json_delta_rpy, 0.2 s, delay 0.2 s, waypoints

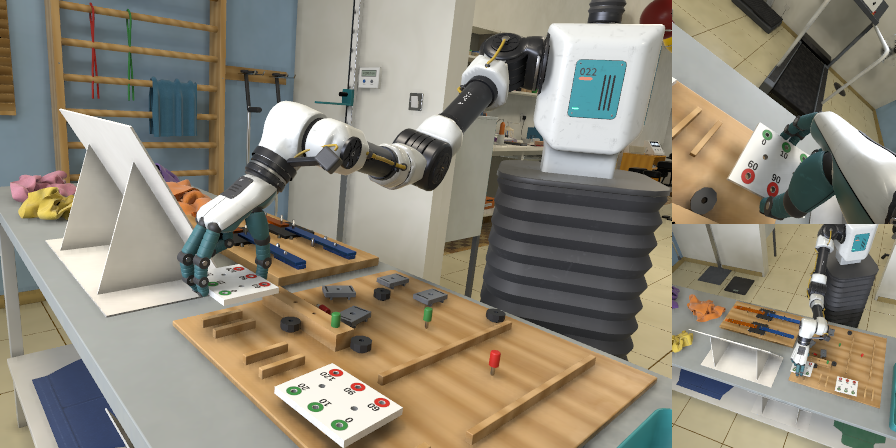R 645 -462 77, 0 0 -100, 87 -50 0, 75, tips 14 0 124, 24 90 125, 7 90 125, -9 40 58, -21 40 53. Base. Camera 1183 -130 315, -92 -32 -24, -35 94 7

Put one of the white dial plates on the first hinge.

{"arm": {"position": {"x": -76.1, "y": 3.7, "z": 10.0}, "rotation": {"roll": 0.2, "pitch": -0.4, "yaw": 0.0}, "grip": 0.63, "thumb": {"thumb_x": 0.6, "thumb_y": 19.1, "thumb_z": 0.1}, "index": {"index_x": -0.7, "index_y": -9.8, "index_z": 0.5}, "middle": {"middle_x": -0.1, "middle_y": -7.8, "middle_z": -0.8}, "ring": {"ring_x": -0.1, "ring_y": 0.5, "ring_z": -0.5}, "little": {"little_x": 0.2, "little_y": 0.4, "little_z": -0.5}}, "base": {"forward": 0.1, "left": 0.1, "turn_left": 0.0}}
